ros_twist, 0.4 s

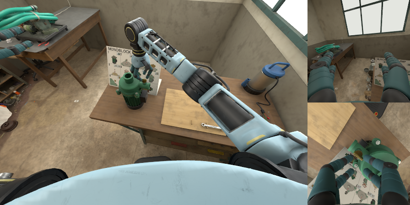R 552 26 274, 0 0 -100, -40 92 0, 21, tips 19 -20 130, 19 18 130, -19 19 130, -19 -19 130. L 477 426 527, 100 4 -7, 3 -99 -14, 112, tips 19 66 131, 19 -66 131, -19 -66 131, -19 66 131. Base. Camera 123 -3 674, 53 -4 -84, -8 -100 0

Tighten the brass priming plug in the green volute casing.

right_twist: {linear: {x: 0.000, y: 0.001, z: -0.002}, angular: {x: 0.00, y: 0.00, z: 0.00}}
right_gripper: {position: 0.012}
right_thumb: {thumb_x: 0.000, thumb_y: 0.007, thumb_z: 0.005}
right_index: {index_x: 0.000, index_y: 0.002, index_z: 0.005}
right_middle: {middle_x: 0.000, middle_y: -0.001, middle_z: 0.007}
right_ring: {ring_x: 0.000, ring_y: 0.000, ring_z: 0.007}
left_twist: {linear: {x: 0.000, y: 0.000, z: 0.000}, angular: {x: 0.00, y: 0.00, z: 0.00}}
left_gripper: {position: 0.112}
left_thumb: {thumb_x: 0.000, thumb_y: 0.000, thumb_z: 0.000}
left_index: {index_x: 0.000, index_y: 0.000, index_z: 0.000}
left_middle: {middle_x: 0.000, middle_y: 0.000, middle_z: 0.000}
left_ring: {ring_x: 0.000, ring_y: 0.000, ring_z: 0.000}
cmd_vel: {linear: {x: 0.000, y: 0.000}, angular: {z: 0.000}}
